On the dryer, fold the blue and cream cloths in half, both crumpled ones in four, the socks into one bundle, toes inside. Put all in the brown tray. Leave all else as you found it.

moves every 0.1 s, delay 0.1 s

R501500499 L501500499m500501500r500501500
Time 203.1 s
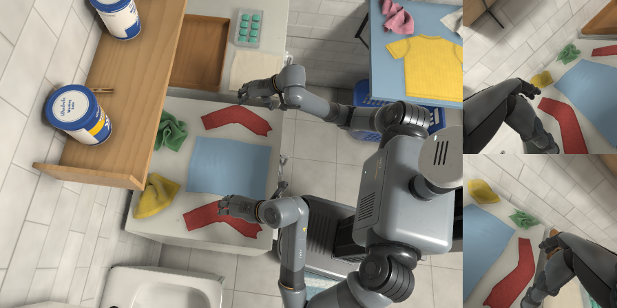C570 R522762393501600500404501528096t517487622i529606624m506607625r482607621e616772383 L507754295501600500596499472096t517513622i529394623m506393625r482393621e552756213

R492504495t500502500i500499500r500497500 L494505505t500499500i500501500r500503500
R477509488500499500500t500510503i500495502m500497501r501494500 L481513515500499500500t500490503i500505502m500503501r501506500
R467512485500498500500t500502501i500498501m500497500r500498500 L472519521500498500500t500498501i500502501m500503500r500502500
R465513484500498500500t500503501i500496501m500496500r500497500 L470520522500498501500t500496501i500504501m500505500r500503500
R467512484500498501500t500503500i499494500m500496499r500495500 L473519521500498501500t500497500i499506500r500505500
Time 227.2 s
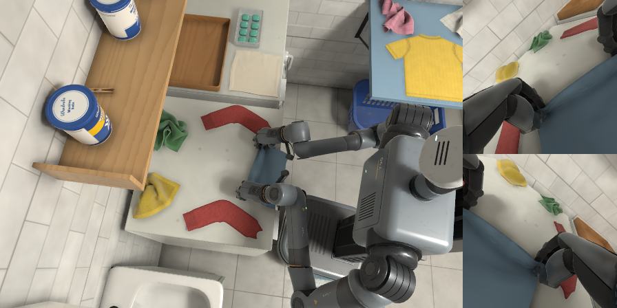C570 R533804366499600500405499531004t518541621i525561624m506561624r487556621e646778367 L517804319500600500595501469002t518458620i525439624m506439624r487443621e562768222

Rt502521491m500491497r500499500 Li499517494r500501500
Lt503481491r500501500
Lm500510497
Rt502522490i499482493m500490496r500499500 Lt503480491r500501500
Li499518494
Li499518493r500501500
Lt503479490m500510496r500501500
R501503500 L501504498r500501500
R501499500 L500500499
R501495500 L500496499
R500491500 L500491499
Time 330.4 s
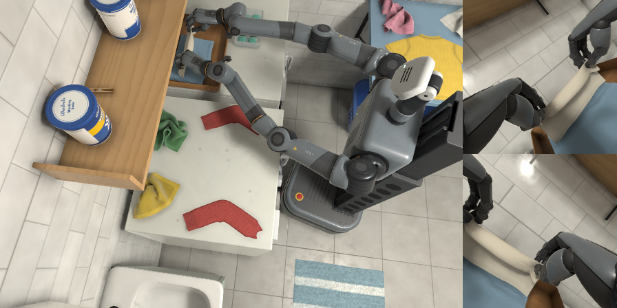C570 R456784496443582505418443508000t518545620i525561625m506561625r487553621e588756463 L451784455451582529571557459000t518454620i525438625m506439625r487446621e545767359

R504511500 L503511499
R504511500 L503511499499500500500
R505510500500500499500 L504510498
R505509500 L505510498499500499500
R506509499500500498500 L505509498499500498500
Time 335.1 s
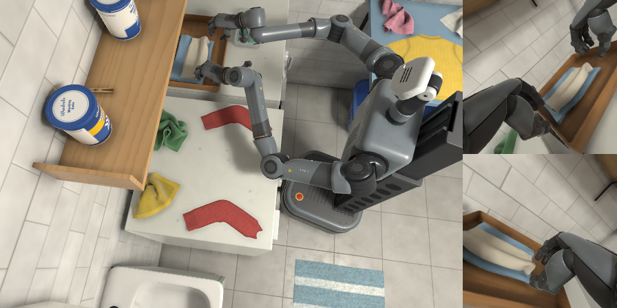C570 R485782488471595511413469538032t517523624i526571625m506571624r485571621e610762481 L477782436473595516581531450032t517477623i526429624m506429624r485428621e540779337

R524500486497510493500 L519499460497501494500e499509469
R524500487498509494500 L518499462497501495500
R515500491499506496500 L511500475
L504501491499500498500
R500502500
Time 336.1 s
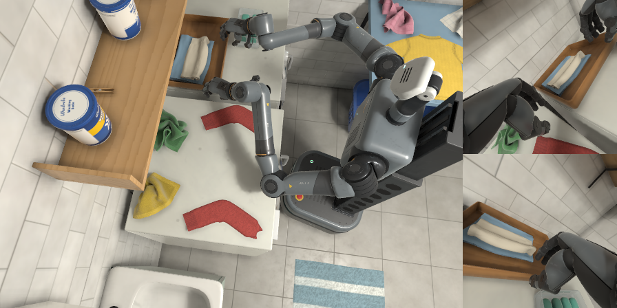C570 R497781481482598511418479553032t517523624i526571625m506571624r485571621e613762483 L486781417483598512582521447032t517477623i526429624m506429624r485428621e540784323

hold
R501499500e501493502 L501499500
R501493500e501489501 L501494500e499492500
R500486500e500485500 L500487500e499485500
R500481499e499481500 L500481500e499480501
R500476499e499478500 L500476499e499477502
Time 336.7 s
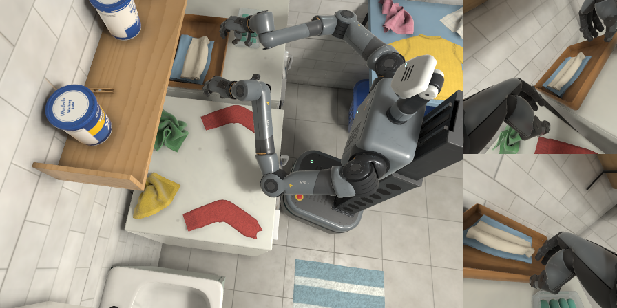C570 R497778481482598511418479553032t517523624i526571625m506571624r485571621e613758483 L486778417483598512582521447032t517477623i526429624m506429624r485428621e539780323

R501475500e499477500 L500474499e499476502
R501478500e500478500 L501477500e499477501
R500481500e500479500 L501481500e500479500
R500482500e500479500 L500482500e500479500
R500480500e500478500 L500480500e500478501
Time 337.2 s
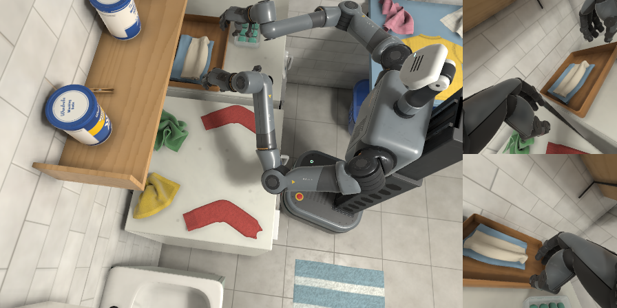C570 R497765481482598511418479553032t517523624i526571625m506571624r485571621e613746483 L486765417483598512582521447032t517477623i526429624m506429624r485428621e539768323

R500479500e500478500 L500479500e500477501
R500478500e500477500 L500478500e499477500
R500480500e500479500 L500480500e499479500
R500482500e500480500 L500482500e500480500
R500486500e501481500 L500486500e501481499
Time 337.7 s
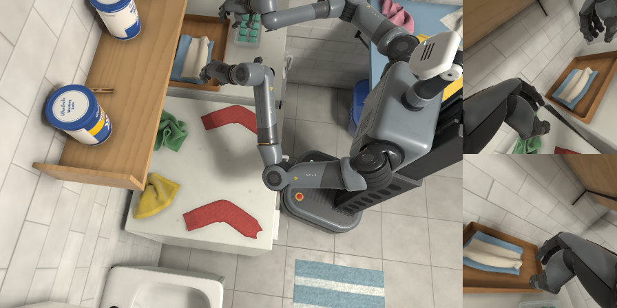C570 R497753481482598511418479553032t517523624i526571625m506571624r485571621e613734483 L486753417483598512582521447032t517477623i526429624m506429624r485428621e539757323

R500490500e501485500 L500491500e502485499
hold
hold
hold
R500500500 L500500500
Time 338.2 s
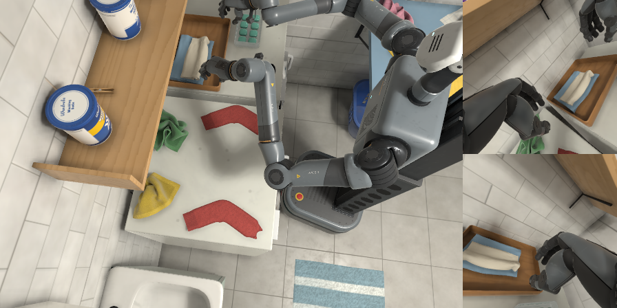C570 R497749481483598511418479553032t517523624i526571625m506571624r485571621e613728483 L486749417483598512582521447032t517477623i526429624m506429624r485428621e540751323

hold
B500500502
B500500511
B500500526
R499501498 L499501498 B500500543
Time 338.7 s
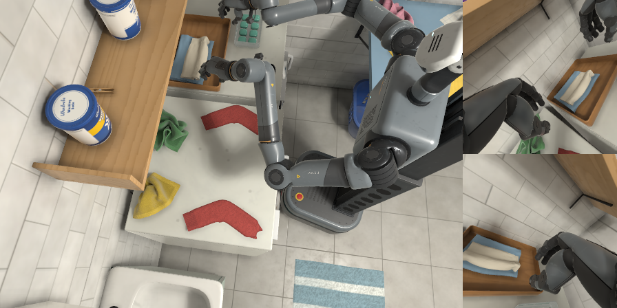C570 R496748480482598511417479552032t517523624i526571625m506571624r485571621e612728483 L486748416482598511583521448032t517477623i526429624m506429624r485428621e540751322

R498500496 B500500556
R498500496 L499501496 B500500565
R499500498 L500500497500500500500 B500500570
B500500571
R501501500 B500500568
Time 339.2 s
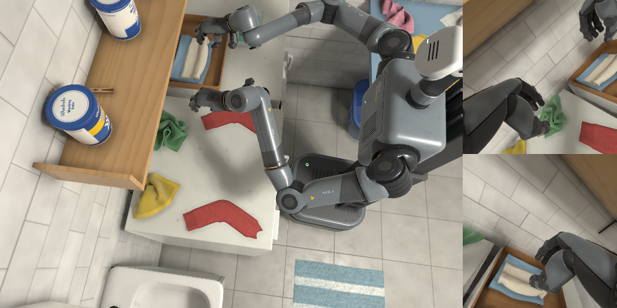C570 R474749447481598507408479534032t517523624i526571625m506571624r485571621e587728473 L477749382481598507592521466032t517477623i526429624m506429624r485428621e550751301

B500500561
B500500551
R501500501 L500501501 B500500537
R501500503 L500501503 B500500521
hold
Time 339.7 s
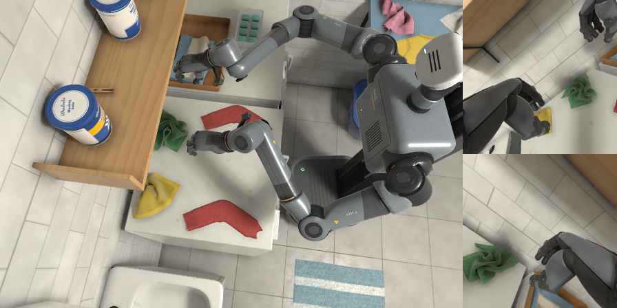C570 R460749408480598503403479514032t517523624i526571625m506571624r485571621e564728459 L476748345479598503597521486032t517477623i526429624m506429624r485428621e565751282

R501501504
L500501502
R500501500
hold
hold
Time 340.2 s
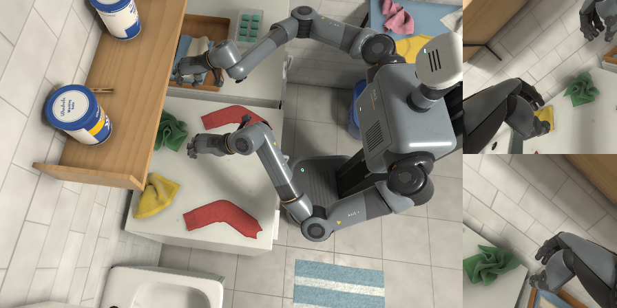C570 R460749408479598503403479513032t517523624i526571625m506571624r485571621e564728458 L477749345479598503597521487032t517477623i526429624m506429624r485428621e565751282

hold
L501500501
hold
hold
B500500503
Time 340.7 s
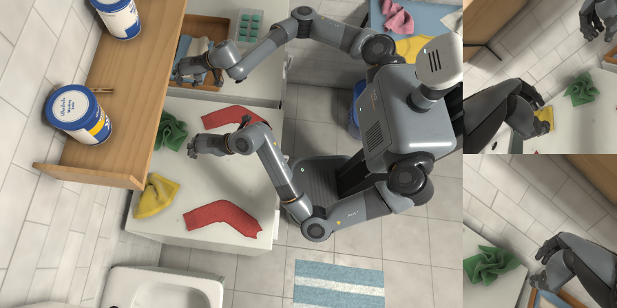C570 R460749408479598503403479513032t517523624i526571625m506571624r485571621e564728458 L477748345479598503597521487032t517477623i526429624m506429624r485428621e565751282

B500500514
B500500531
R500501498 L500501497 B500500549
R500501495 B500500561
R500500495 B500500566
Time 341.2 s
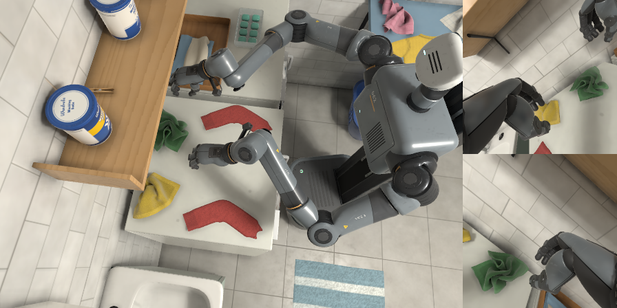C570 R456749394479598501402479506032t517523624i526571625m506571624r485571621e556728452 L478748332479598501598521494032t517477623i526429624m506429624r485428621e572751276

L501501498 B500500563
B500500555
B500500542
R500501503 L500501503 B500500525
hold
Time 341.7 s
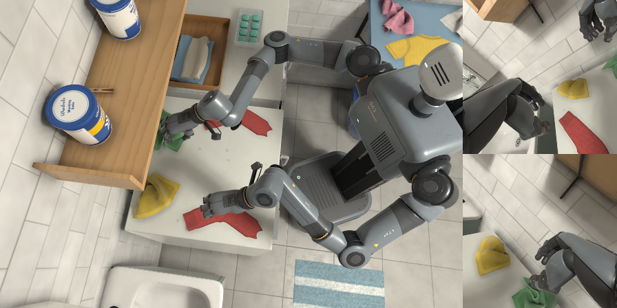C570 R454748351479598497403479484032t517523624i526571625m506571624r485571621e538728430 L489748296479598497597521516032t517477623i526429624m506429624r485428621e592751262

R500501504 L499501503
R500501503
R500501501
hold
hold
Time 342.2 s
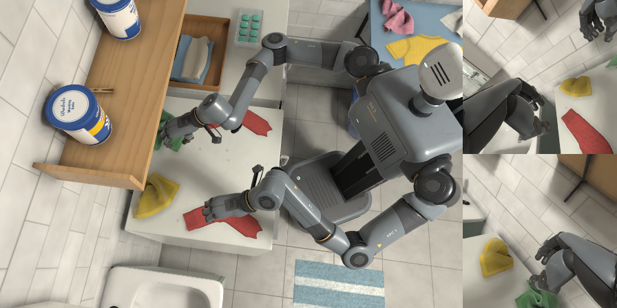C570 R454749350480598496404479483032t517523624i526571625m506571624r485571621e538728429 L489748295480598496596521517032t517477623i526429624m506429624r485428621e593751262

hold
hold
R495509509499506499500
R490516516499512497500
R488520518499515496500
